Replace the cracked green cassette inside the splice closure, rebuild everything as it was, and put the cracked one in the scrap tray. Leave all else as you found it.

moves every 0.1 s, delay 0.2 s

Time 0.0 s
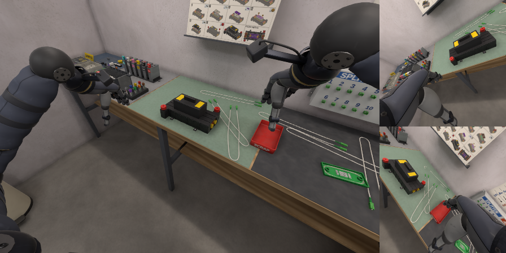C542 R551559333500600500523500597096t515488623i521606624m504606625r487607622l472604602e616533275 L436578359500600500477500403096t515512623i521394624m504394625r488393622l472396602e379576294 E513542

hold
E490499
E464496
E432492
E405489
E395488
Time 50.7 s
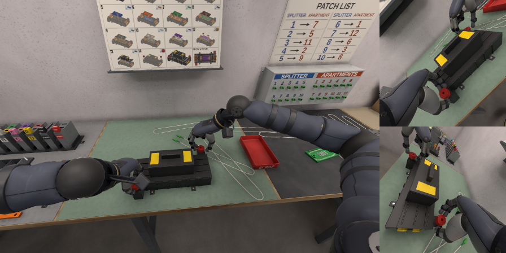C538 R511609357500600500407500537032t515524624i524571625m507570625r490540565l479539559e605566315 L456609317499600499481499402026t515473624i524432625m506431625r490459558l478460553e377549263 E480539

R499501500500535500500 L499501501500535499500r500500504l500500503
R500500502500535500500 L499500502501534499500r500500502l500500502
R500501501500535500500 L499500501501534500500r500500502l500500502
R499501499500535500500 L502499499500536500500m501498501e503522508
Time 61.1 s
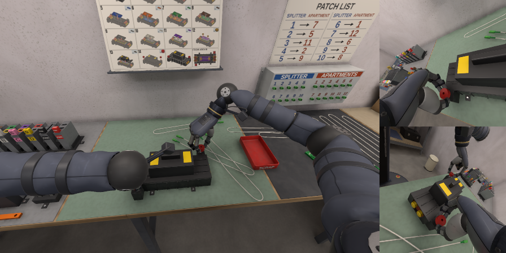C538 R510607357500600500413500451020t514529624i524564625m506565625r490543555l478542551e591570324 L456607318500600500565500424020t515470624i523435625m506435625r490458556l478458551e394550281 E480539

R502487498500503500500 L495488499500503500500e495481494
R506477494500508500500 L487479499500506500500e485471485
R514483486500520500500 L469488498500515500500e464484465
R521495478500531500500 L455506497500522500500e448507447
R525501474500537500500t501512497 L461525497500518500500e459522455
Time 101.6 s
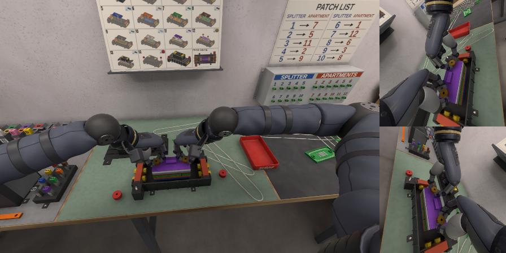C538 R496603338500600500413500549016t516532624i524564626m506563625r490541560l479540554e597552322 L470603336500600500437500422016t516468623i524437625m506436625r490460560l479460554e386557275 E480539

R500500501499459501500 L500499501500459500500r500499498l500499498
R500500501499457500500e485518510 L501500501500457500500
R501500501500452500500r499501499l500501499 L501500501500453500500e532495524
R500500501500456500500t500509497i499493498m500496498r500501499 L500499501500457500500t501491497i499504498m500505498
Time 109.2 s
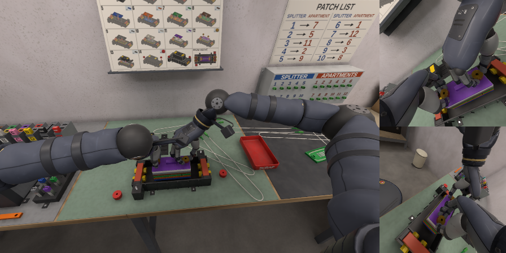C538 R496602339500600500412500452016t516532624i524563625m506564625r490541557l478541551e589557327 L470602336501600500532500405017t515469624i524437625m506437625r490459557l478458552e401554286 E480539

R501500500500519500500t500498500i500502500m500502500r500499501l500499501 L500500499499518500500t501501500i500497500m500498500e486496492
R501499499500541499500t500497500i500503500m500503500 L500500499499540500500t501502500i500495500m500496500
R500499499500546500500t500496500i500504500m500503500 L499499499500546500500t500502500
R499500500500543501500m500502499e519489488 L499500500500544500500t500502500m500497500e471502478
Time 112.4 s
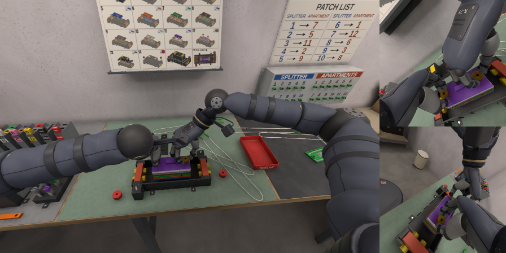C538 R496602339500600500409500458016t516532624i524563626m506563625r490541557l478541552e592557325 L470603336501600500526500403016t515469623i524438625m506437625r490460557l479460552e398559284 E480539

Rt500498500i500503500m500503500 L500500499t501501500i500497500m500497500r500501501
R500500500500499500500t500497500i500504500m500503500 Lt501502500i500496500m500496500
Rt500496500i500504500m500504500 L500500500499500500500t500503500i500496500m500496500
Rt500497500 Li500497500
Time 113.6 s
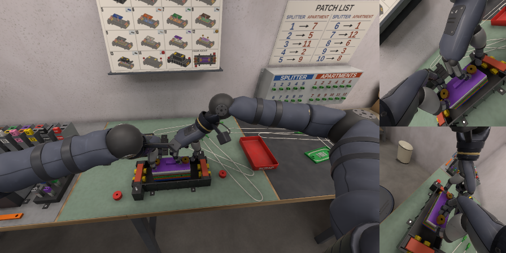C538 R496603339500600500400500497029t515525624i523569626m506569625r490540563l479539558e596557323 L470603336500600500486500401029t514475625i524431626m507431625r491460563l479461557e393559281 E480539

R499500500500541501500r500500502 L500500500500541499500r500500502l500500501
R499499500500542501500e487507508 L499499500500541499500
R499499500500542500500 L499499501500541499500
R499500501500543500500 L500499502500543499500
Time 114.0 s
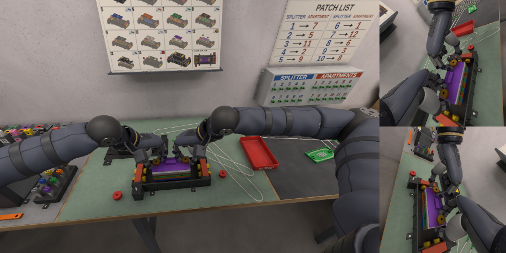C538 R496603338500600500417500556029t515525624i523569626m507569625r490540566l479539560e598555322 L470603336499600500430499429029t514475624i524431626m507431625r490460566l478461559e386558275 E480539

R499500501500545500500e463498521 L500500501500545499500
R500500500499547500500t500504501i500494500m500495500 L500501500500547500500t501496500i500506500m500505500
R499500500499550499500e447496521 L500500500501550500500e532502524
R499500500500546499500t500504500i500494500m500495500 L501499500501546499500i500506500m500505500
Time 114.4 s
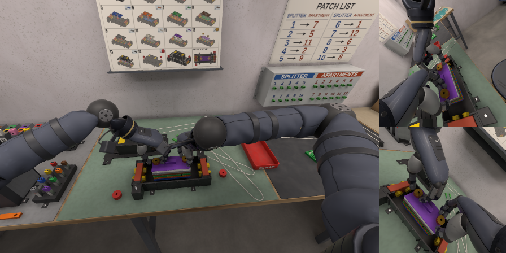C538 R496602338499600500469500595029t515525624i523569626m507569625r490540566l479539560e586555328 L470602336500600499401500486029t514475624i524431626m507431625r490460566l478461559e391562278 E480539

R500500499500528499500t500505500i500496500m500495500 L500500500500528500500t500497501i500502500m500505500
R500500499500504499500t500507498i500496499m500497499r500500499l500500499 L500501500500504501500t500497500i500501499m500501499
R501500500500476499500t501513496i499493497m499495497r500500497l500500497 L499500500500475501500t500496500
R501500499500457499500t502519493i498490496m499493496l501500497e545480486 L498500499500456500500t500496499i499506499m500503499r500499499l501500500e466499477
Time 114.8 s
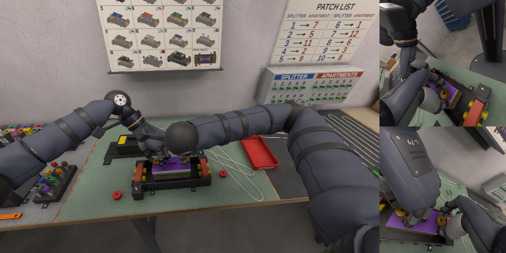C539 R495602338499600500518500598019t515529625i524563626m507563626r490540566l479539560e569556335 L470602336500600500407500536020t515471625i524436626m507437626r490460566l478461559e402564286 E480539

R501500499500451500500r500500497 L499500498501451500500t501490497i498510498m499507498r500500497l501499498
R501499500500452500500i499489497m500493498r500500497l501501498 L500500499501452500500t503484494i498513496m499511496
R501499500500455500500t501516495r500500497l501500498 L500500500500455500500i498512496m499511496r500500497l501500497
R500499500500457500500t500516495i498487496r500500497l500500498e531498482 L500500499500457499500r500500497l501500498e492492493
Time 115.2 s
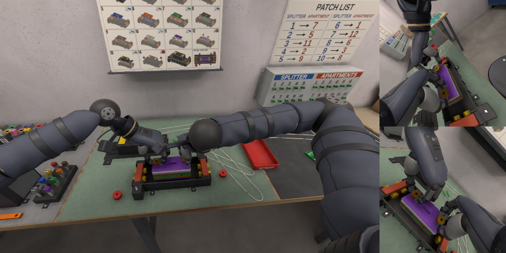C538 R496603338500600500461500592016t516532624i523564625m506562624r490540563l479539557e583552330 L470603336500600500403500477017t514469624i524437626m506437625r490460565l479461558e392563279 E480539

R500499500500458501500m500493497r500500497l500500498 L499499499501459499500t503484495m500508497r500500497l501500498e494488495
R500500499500459501500 L499499499501460500500t503483495r500500497l500500498
R501500500500460501500r500501497l500501498 L500499499500460500500r500500497l500500498
R501500500499460500500 L500499499500460500500
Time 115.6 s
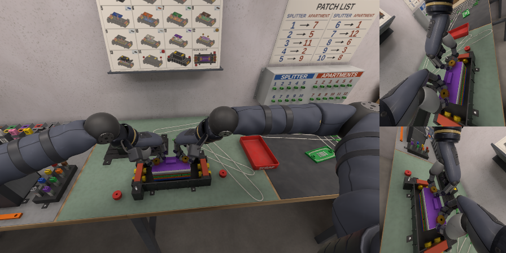C538 R496602338500600500414500550016t516532624i523564626m506562625r491540559l479540554e597551322 L470602336500600500435500424016t515469624i524437626m506438625r490460561l479460555e386558274 E480539

R500499500499460500500 L500499499500459500500r500499497l500499498
R500500500500458500500r499501499l500501499e486515509 L501500499500458500500
R501500500500453500500 L501500500500454501500
R501500500499453500500 L501499500500453501500r500499499l500499499
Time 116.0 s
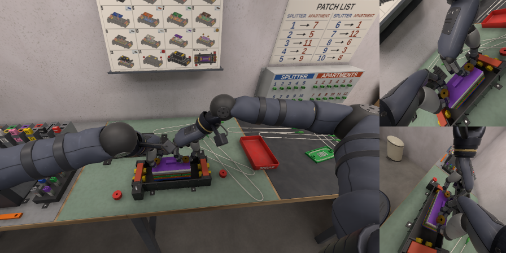C538 R496602339500600500400500492016t515532624i523564626m506562625r491541557l479541552e597553322 L470603336501600500491500400016t515469624i524437626m506438625r490460558l479460553e391556279 E480539

R500499500499469500500i499488496r500502499l500501499 L501498499500469500500
R500498500 L501498499
R501495499t502513496i499489496m500493497 L500496499r499499499l500499499
R501494499t502515496m500492497 L500495499
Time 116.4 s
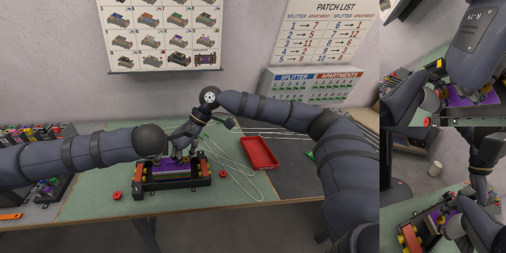C539 R496603338500600500419500442016t514532624i524563626m506563625r490542556l478542551e587559327 L470603336501600500543500410016t515469624i524438625m506439625r490459557l478459552e403556287 E480539

Rt502513496i498490497m500493497 L501497500
Rt503516495 L501499500
Rt502512497i498493498m499496499
R499499500
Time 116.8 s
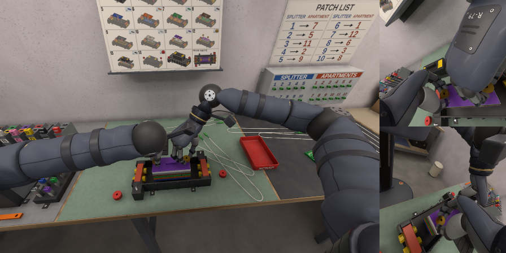C538 R496601339500600500419500442016t514530624i524562625m507562624r490543556l478542551e587558328 L470601336500600500543500410016t515469624i524438625m506439625r490458556l478458551e404556288 E480539

hold
hold
R500489503500503501500 L495489502
R499480508500509501500e502497499 L486480505500502500500e489486493
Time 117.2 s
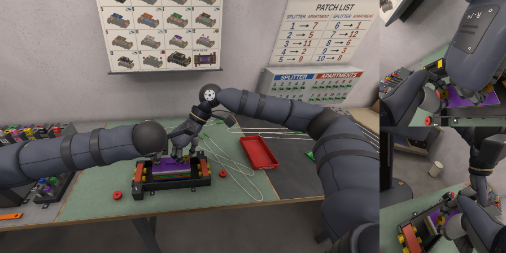C538 R496601339500600500419500442017t515530624i524563625m506562625r490543556l478542551e587558328 L470601336500600500543500410016t515469624i524438625m506439625r490458556l478458551e404556288 E480539

R498485516500520500500e507489497 L468485511500505500500
R497495524500530499500 L451497516500507500500
R496501529500535500500t502513496i499491497m500495498 L442503519500508500500
R495504530500537500500t502515495 L442508519500508500500
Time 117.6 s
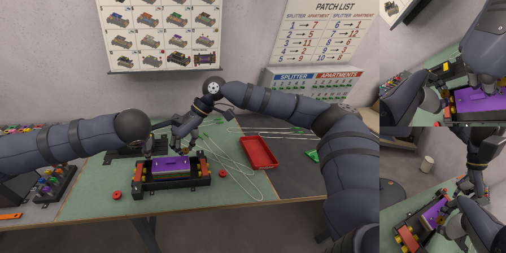C538 R495595346500600500406500467017t515530624i524563625m506562625r490543556l478542551e589554327 L457596341500600500537500407016t515469624i524438625m506439625r490458556l478458551e393552281 E480539

R497504531500538500500t502517495i498490497m500494497 L452518516500506500500
R497507529501536500500t502518495i498489497m500493497 L465530512500505500500
R497520524501529500500e498499502 L481540507e491517489
R498535517501521500500e497504502 L493544503501501500500
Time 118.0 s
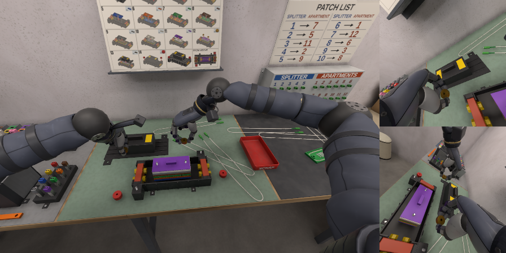C538 R494597357500600499401500516016t515531624i524563625m506562625r490543556l478542551e591553326 L438602347500600500528499404016t515469624i524438625m506439625r490458556l478458551e384556272 E480539

R499543510501512500500 L500538500
R500543503 L501529499t502487496i499508498m500505498r500499500
R500535499 L501520500t501496499i500503499m500502499
R500526499500500500500t502513496i499492497m500495498 L501513500t500501500i500499500m500499500r500501500
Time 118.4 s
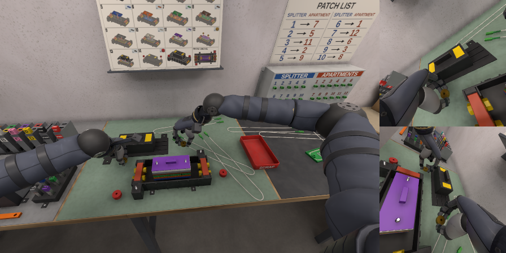C539 R493613364500600500409500542016t515531624i524562626m506562625r490543556l478542551e590556327 L435619348500600500526500404016t515469624i524437626m506439625r490458556l478458551e382565269 E480539

R500517499t501504499i500497499m500498499 L500506500t500502500i500498500m500498500r500501500
R500512499t500499500i500501500m500501500 Lt500503500i499497500m500497500
R500506500t500498500i500502500m500502500 L500500499t500504500i500496500m500496500
R500502500t500497500i499504500m500503500 Lt500507500i500492500m500492500r500501502l500502503
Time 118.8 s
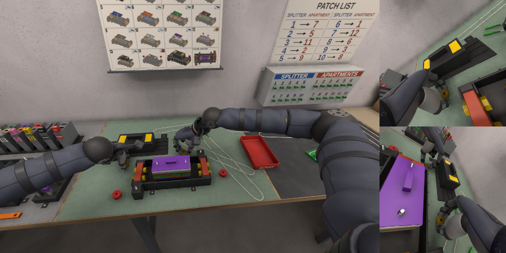C538 R493622364500600500409500542018t515530625i524563626m506562625r490543556l478542551e589560327 L435623349500600500526500404020t515472624i524436626m507437625r490459556l478458551e382567269 E480539

Rt500496500i500504500m500504500 Lt500504500r500501506l500501503
Rt500494500i500507500m500508500r500498504l501498503 Lr500501505l501502505
Rm500506501r500499504l500499503 Ll501501502
Ri500503500r500498507l500499504 Lr500500502l501502504
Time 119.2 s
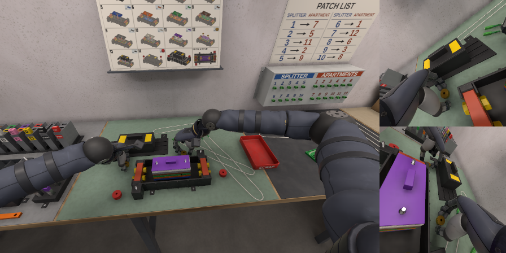C538 R493623364500600500409500542028t515525625i524568626m506567625r490542557l478542551e589561327 L435623349500600500526500404034t515477624i524428626m507429625r490460561l478459554e382567269 E480539

R500497500l500499502 L500497500t500495500i500504500m500504500r500500505l501501504
R500486500r500500504l501497504 L500486500i500506500
R503473499500501500500t500497500i500503500m500503500r500500502l501498503 L500472500t500499500i500501500m499500500r500500503l500500502e498482501
R514462496500509500500t500489500i500511500m500511500r500500502l501499504 L500456500t500495499i499503499m500502499r500499500
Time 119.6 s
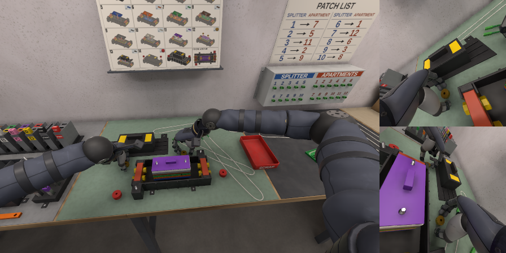C538 R493622364500600500409500542034t515522625i524571626m506571626r490541563l478540555e589560327 L435622348500600500527500404030t515475624i524430626m507430625r490460564l479461558e382567269 E480539

R528459491500518500500t500485500i500515500m500515500l500500502 L502447499t500499500i500502500m500502500r500499500
R542467487500526500500r500500502 L513447496500501500500t500494499i499505499m500504499r500500499
R551476486500531500500 L527455494500503500500t501489498i499507499m500505499r500500497l501499498
R555481485500534500500l500501500e537491467 L542474491499505500500t500502500i500499500m500500501r500501500l501500500e517483518
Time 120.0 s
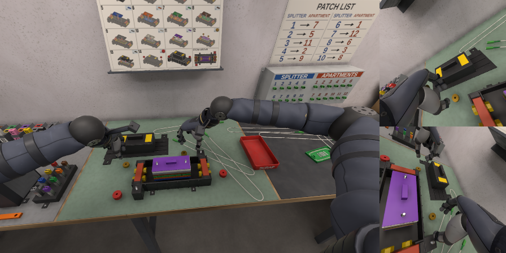C538 R504605360500600500422500563061t515509625i524585626m506585626r490541565l479538559e600554320 L437600348501600501526500403022t515471624i524434625m506434625r490459566l479461559e382556270 E480539

R556482485499535500500 L553491488499506500500i501497501l500500501e522490522
R554483485499534500500 L557499487500506501500i501496501m500498501r500500502e529496526
R550484486499532499500 L558500487500506500500e532499526
R540487489499525499500 L558500487500506500500e535497525
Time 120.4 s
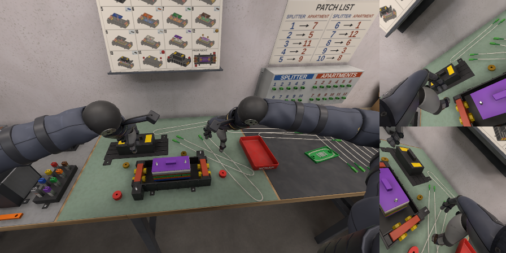C538 R525598355499600500458499591065t515507625i524587626m506586626r490541566l478539559e612552309 L455594344500600500519500402022t515471624i524434625m506434625r490460565l479461559e388552276 E480539

R527491492499517499500 L554502488500506500500
R514496496499509499500 L539510492500504500500
R504499499500503499500 L521518496500502499500
R499500500 L508523498
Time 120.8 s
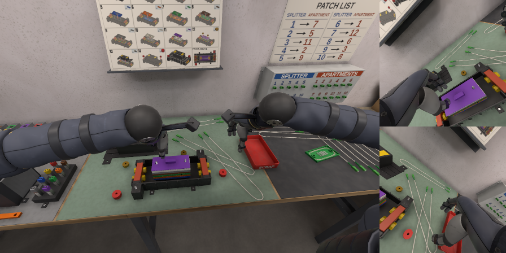C538 R540592350499600500490500600065t515507625i524587626m506586626r490541566l478539559e619551298 L479593338500600500510500401024t515473624i524434626m506434625r490460566l478461560e402550287 E480539

L501520499
L500512499
hold
hold
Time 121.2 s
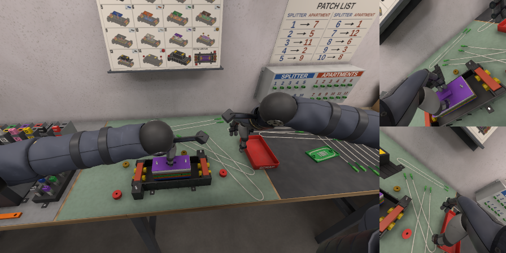C538 R541592350500600500491500600065t515507625i524587626m506586626r490541566l478539559e620551298 L483602338500600500509500400024t515473624i524434626m506434625r490460566l478461560e407555289 E480539

hold
L499500500
hold
hold
